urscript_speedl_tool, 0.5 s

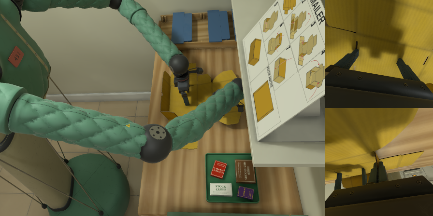R 72 1114 804, -61 79 4, -5 0 -100, 2. L -11 1145 952, 12 99 -1, -6 0 -100, 110. Base. Camera 1161, -9 79 61, 99 12 0

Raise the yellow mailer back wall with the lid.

speedl(in_tool([-0.043, 0.000, 0.006, 0.00, 0.71, 0.01]), a=5) # right
rq_move(254) # right
speedl(in_tool([0.000, 0.000, 0.000, 0.00, 0.00, 0.00]), a=5) # left
rq_move(0) # left
set_base([0.000, 0.000, 0.000])
